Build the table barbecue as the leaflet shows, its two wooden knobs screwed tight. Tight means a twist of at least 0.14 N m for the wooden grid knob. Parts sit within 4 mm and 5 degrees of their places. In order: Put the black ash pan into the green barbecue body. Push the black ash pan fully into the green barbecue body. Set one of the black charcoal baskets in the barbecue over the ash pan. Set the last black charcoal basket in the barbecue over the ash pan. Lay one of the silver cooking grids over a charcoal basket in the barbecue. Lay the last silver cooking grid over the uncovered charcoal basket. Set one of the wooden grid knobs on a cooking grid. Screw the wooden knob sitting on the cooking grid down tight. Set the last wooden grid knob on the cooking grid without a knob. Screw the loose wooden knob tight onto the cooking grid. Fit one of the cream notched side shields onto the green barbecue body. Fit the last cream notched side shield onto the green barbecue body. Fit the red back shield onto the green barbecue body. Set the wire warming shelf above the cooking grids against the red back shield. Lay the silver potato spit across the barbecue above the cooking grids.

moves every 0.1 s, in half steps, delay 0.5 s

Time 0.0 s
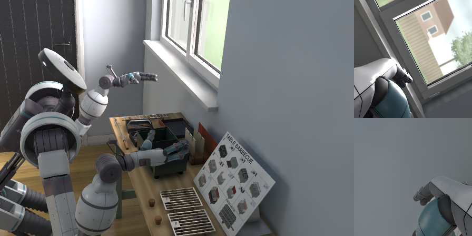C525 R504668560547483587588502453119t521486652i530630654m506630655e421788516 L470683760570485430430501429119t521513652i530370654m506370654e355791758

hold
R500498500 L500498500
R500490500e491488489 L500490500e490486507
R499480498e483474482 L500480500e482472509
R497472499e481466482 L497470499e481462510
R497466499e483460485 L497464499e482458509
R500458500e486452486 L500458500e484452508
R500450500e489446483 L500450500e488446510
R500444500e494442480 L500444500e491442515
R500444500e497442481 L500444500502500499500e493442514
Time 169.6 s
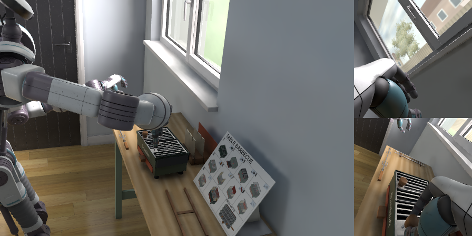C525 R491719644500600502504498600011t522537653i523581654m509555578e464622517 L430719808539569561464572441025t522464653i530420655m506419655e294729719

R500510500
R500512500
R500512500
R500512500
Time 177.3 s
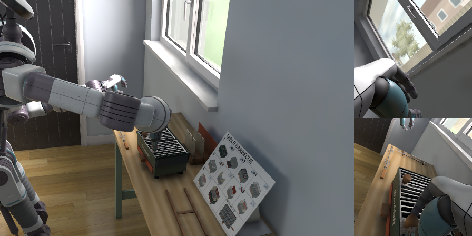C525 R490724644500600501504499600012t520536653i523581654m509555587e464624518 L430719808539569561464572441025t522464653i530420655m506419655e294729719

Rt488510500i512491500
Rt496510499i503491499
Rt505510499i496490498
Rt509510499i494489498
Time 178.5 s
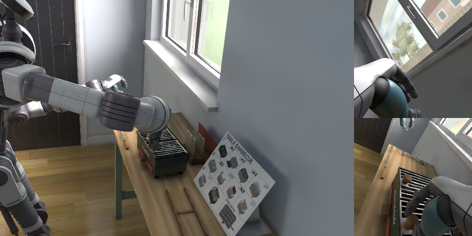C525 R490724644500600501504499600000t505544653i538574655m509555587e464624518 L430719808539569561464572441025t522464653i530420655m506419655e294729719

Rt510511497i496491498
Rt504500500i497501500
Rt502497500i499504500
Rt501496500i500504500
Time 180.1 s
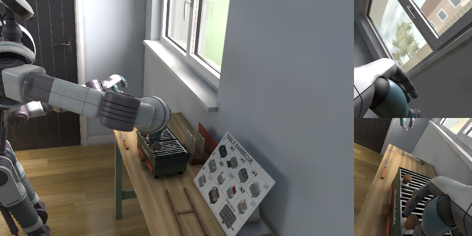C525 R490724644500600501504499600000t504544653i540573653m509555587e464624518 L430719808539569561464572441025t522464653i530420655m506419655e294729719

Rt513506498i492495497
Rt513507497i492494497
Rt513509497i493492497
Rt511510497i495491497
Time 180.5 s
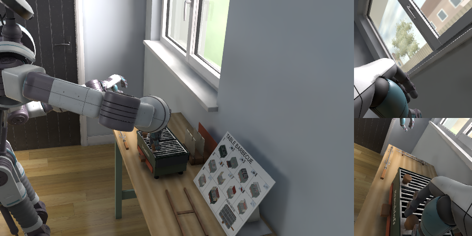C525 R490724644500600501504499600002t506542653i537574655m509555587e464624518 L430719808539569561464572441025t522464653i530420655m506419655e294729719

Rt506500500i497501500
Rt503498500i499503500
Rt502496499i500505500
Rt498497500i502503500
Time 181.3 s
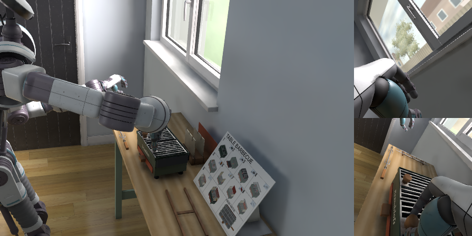C525 R490724644500600501504499600014t521534653i523583654m509555587e464624518 L430719808539569561464572441025t522464653i530420655m506419655e294729719

Rt499510499i502491499
Rt507511499i496490498
Rt509510499i494490497
Rt509506500i495493498
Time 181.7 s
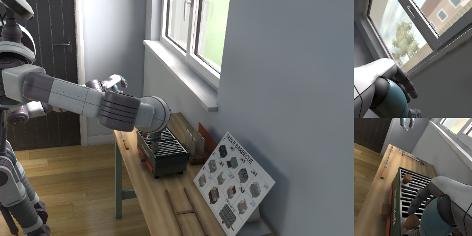C525 R490724644500600501504499600013t509535653i535582655m509555587e464624518 L430719808539569561464572441025t522464653i530420655m506419655e294729719

Rt510505500i495494498
Rt511505499i494494498
Rt512505498i493495497
Rt513506498i493494497
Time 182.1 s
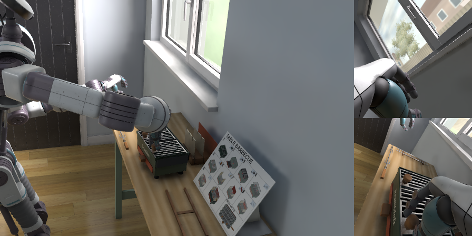C525 R490724644500600501504499600000t504545653i540573654m509555587e464624518 L430719808539569561464572441025t522464653i530420655m506419655e294729719

Rt513507498i493494497
Rt513508497i493492497
Rt512510497i494491497
Rt510511497i496491497
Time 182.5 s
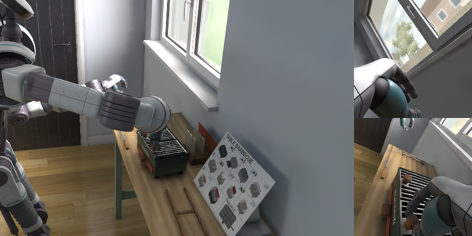C525 R490724644500600501504499600003t507542653i536575655m509555587e464624518 L430719808539569561464572441025t522464653i530420655m506419655e294729719

Rt504499500i497502500
Rt502496500i499505500
Rt500496500i501504500
Rt494498500i506502500
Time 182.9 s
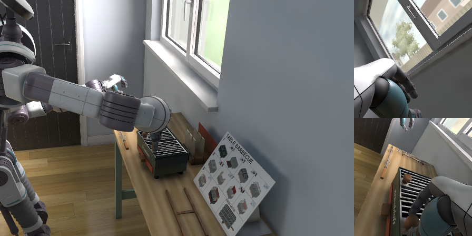C525 R490724644500600501504499600011t516537653i527580655m509555587e464624518 L430719808539569561464572441025t522464653i530420655m506419655e294729719

Rt487503500i513498500
Rt483508500i516493500
Rt486510500i513491500
Rt495510499i505491499
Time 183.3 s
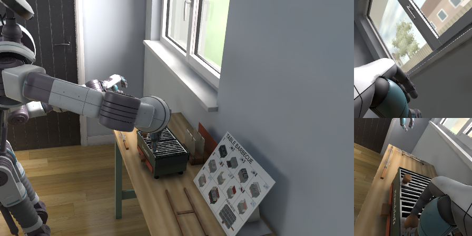C525 R490724644500600501504499600014t521534653i523583654m509555587e464624518 L430719808539569561464572441025t522464653i530420655m506419655e294729719

Rt504511499i497490498
Rt509511499i494489498
Rt510506500i495493499
hold
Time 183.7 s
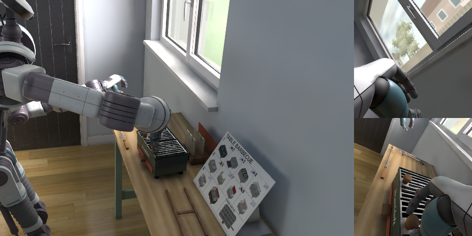C525 R490724644500600501504499600011t505537654i539580655m509555587e464624518 L430719808539569561464572441025t522464653i530420655m506419655e294729719

R500502500t510505499i495495497
Rt511505499i494495497
Rt513505498i493495497
Rt514506498i493494498
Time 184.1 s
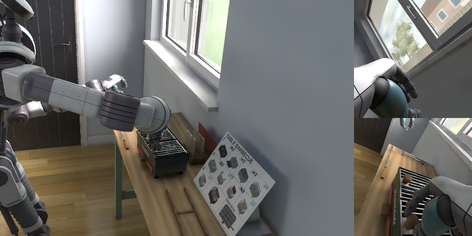C525 R490724644500600501504499600000t504545653i539572654m509555587e464624518 L430719808539569561464572441025t522464653i530420655m506419655e294729719

Rt514507497i492493497
Rt513509497i493492497
Rt511511497i495491497
Rt505500500i496501500
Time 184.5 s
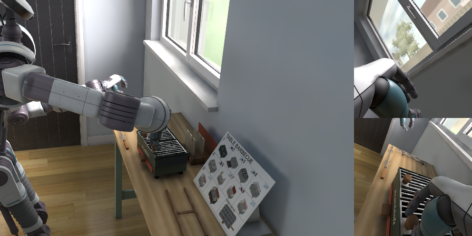C525 R490724644500600501504499600004t507542653i536576654m509555587e464624518 L430719808539569561464572441025t522464653i530420655m506419655e294729719

Rt503498500i499504500
Rt502496500i500505500
Rt498497500i504503500
Rt490500500i510500500
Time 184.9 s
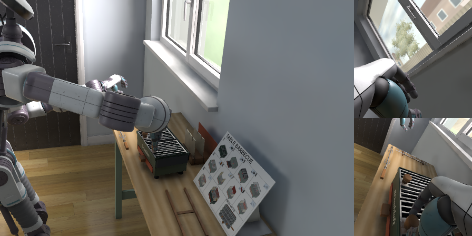C525 R490724644500600501504499600011t517536653i527580654m509555587e464624518 L430720808539569561464572441025t522464653i530420655m506419655e294729719

Rt483506500i515494500
Rt483510500i515491500
Rt491510499i508491499
Rt501510499i500491499
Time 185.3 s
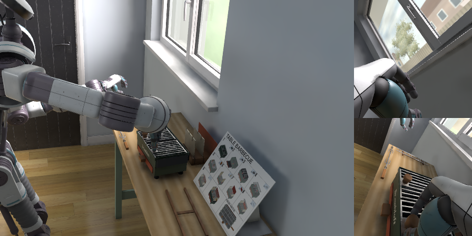C525 R490724644500600501504499600015t521534653i523584654m509555587e464624518 L430719808539569561464572441025t522464653i530420655m506419655e294729719

Rt508511499i495490498
Rt509510499i494490498
Rt509506500i495493498
Rt510505500i495494498
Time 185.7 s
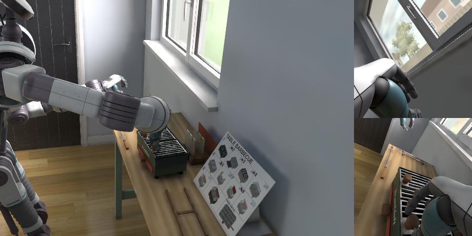C525 R490724644500600501504499600008t503539654i541578655m509555587e464624518 L430719808539569561464572441025t522464653i530420655m506419655e294729719

Rt511505499i494495497
Rt512505498i493495497
Rt513506498i493494497
Rt513507497i493493497
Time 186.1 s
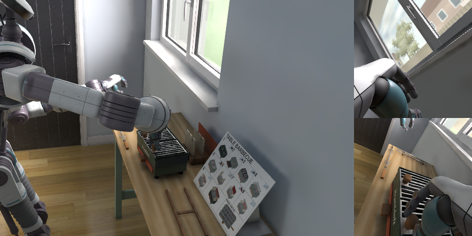C525 R490724644500600501504499600000t504545653i539573654m509555587e464624518 L430719808539569561464572441025t522464653i530420655m506419655e294729719

Rt513509497i493492497
Rt512510497i494491497
hold
Rt504499500i498502500
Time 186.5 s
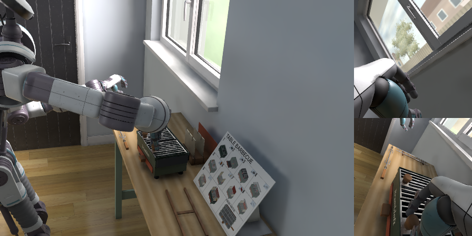C525 R490724644500600501504499600006t509540653i534577655m509555587e464624518 L430719808539569561464572441025t522464653i530420655m506419655e294729719

Rt502496500i500505500
Rt500496500i502505500
Rt493499500i508502500
Rt485504499i513496500
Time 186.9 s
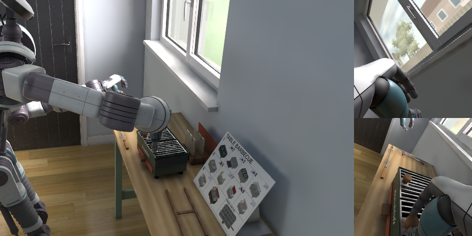C525 R490724644500600501504499600011t519536653i524580654m509555587e464624518 L430719808539569561464572441025t522464653i530420655m506419655e294729719

Rt483509500i516492500
Rt488510500i511491500
Rt497510500i504491499
Rt505510499i496490498
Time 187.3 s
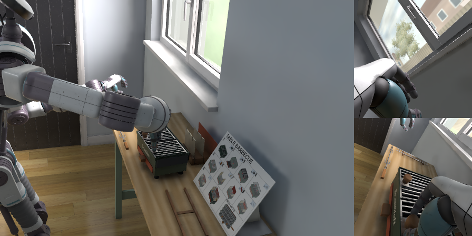C525 R490724644500600501504499600018t521532653i525585654m509555587e464624518 L430719808539569561464572441025t522464653i530420655m506419655e294729719

Rt509511499i494489498
Rt510506499i495493498
Ri495494498
Rt510505499i494495497
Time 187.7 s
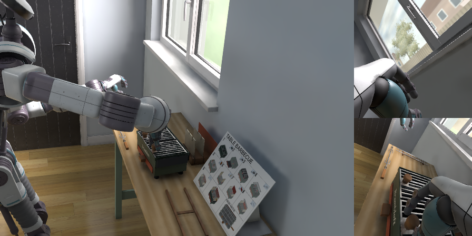C525 R490724644500600501504499600007t503539653i541578655m509555587e464624518 L430719808539569561464572441025t522464653i530420655m506419655e294729719

Rt511505499i493495497
Rt512506498i493495497
Rt514507498i493494498
Rt513508497i493493497
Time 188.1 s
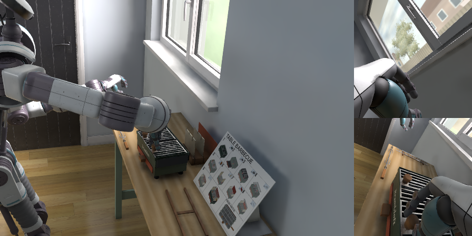C525 R490724644500600501504499600000t505544653i539573654m509555587e464624518 L430719808539569561464572441025t522464653i530420655m506419655e294729719

Rt512510497i494492497
R499500498t510511497i496491497
Rt504500500i497501500
Rt502497499i499504500
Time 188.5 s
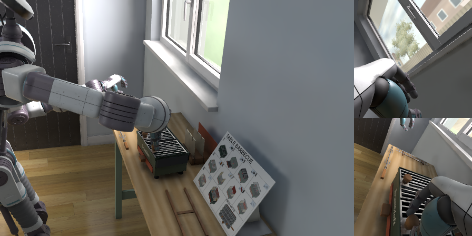C525 R490724644500600501504499600007t511539653i532578654m509555587e464624518 L430719808539569561464572441025t522464653i530420655m506419655e294729719

Rt501496499i500504500
Rt496497500i505502500
Rt488501500i511499500
Rt483507500i516494500
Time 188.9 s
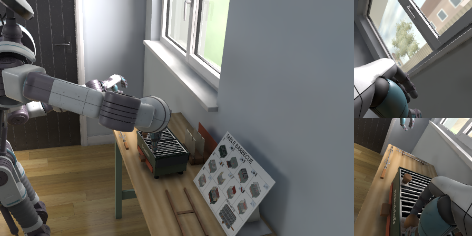C525 R490724644500600501504499600012t520536653i524581654m509555587e464624518 L430719808539569561464572441025t522464653i530420655m506419655e294729719

Rt484510500i514491500
Rt493510500i507491500
Rt503510500i499490499
Rt509511499i494489497
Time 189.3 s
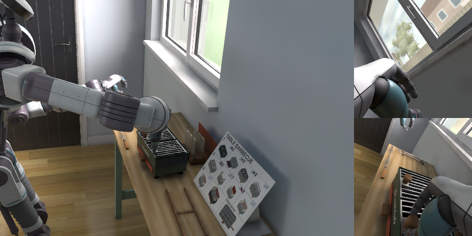C525 R490724644500600501504499600017t519532653i527585654m509555587e464624518 L430719808539569561464572441025t522464653i530420655m506419655e294729719

Rt510507500i494492498
Ri495494498
Rt510505500i495494498
Rt511505498i494494497
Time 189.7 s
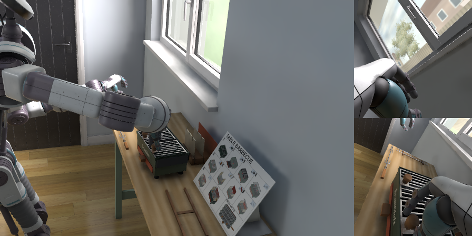C525 R490724644500600501504499600002t502543653i542575655m509555587e464624518 L430719808539569561464572441025t522464653i530420655m506419655e294729719

Rt512505498i493494497
Rt513506498i492494497
Rt513507498i492493497
Rt512509497i493492497
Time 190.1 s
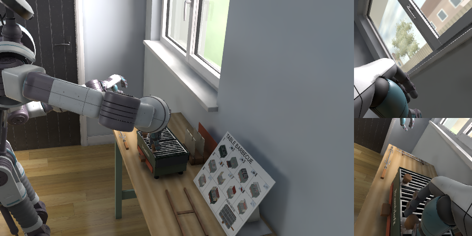C525 R490724644500600501504499600000t506544653i538574655m509555587e464624518 L430719808539569561464572441025t522464653i530420655m506419655e294729719

Rt511510497i495491497
Rt505500499i496500499
Rt503498500i499502500
Rt501496500i500504500
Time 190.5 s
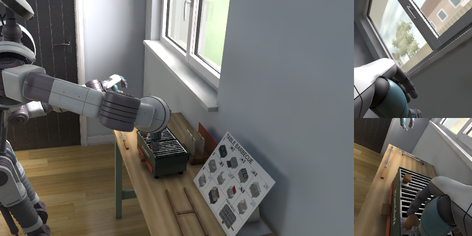C525 R490724644500600501503499600008t511539653i532578655m509555587e464624518 L430720808539569561464572441025t522464653i530420655m506419655e294729719

Rt498497500i502503500
Rt491500500i508500500
Rt485505500i515496500
Rt483509500i516492500
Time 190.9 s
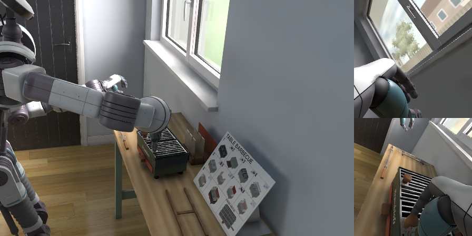C525 R490724644500600501504499600013t520535653i523582654m509555587e464624518 L430719808539569561464572441025t522464653i530420655m506419655e294729719

Rt489509499i510491499
Rt499510499i502491499
Rt507511499i496490498
Rt509511499i494489498
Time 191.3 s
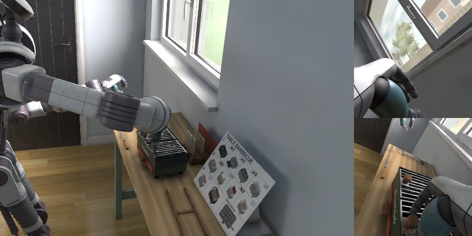C525 R490724644500600501504499600017t515533653i529584655m509555587e464624518 L430719808539569561464572441025t522464653i530420655m506419655e294729719

Rt509506500i495493498
Rt510505500i495494498
R500502500t511505499i494495497
Rt512505498i493495497
